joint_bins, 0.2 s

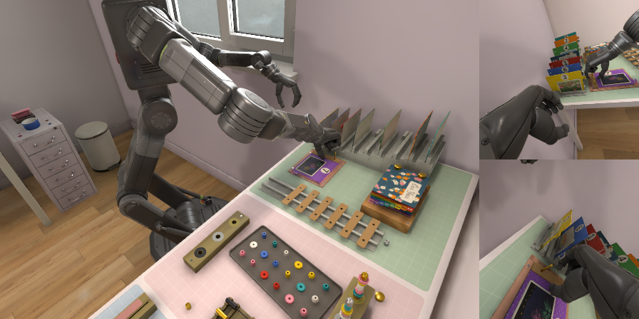R joints 46 55 -81 84 24 -15 38, 522 -301 30, 26 -4 -96, 85 48 21, 18, tips 15 24 125, 16 70 125, 6 44 74, -10 41 66, -21 40 59. L joints 41 21 -58 86 52 -44 16, 491 -41 116, -6 -37 -93, -80 58 -18, 31, tips 15 -24 124, 21 -70 125, 4 -69 125, -12 -70 122, -28 -72 109. Torso joints 393. Base. Camera 1 -998 644, 21 77 -60, 95 -31 -7

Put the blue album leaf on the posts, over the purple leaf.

137 135 122 139 131 123 133 29 128 133 127 127 125 128 128 128 128 128 128 128 128 128 128 128 128 128 128 128 128 128 82 128 128 128 128 128 128 128 128 128 128 128 128 128 128 128 129 128 128 128
